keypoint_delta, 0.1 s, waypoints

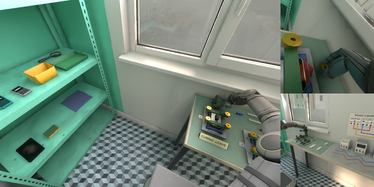R 492 577 460, 0 100 0, -16 0 99, 19, tips 13 21 105, 18 54 105, 3 53 106. Base. Head 26 45. Camera 593, 0 71 70, 100 0 0

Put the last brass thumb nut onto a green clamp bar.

R490445474497500514501500485t501509498i499496498m500495498 B500501500 E499500
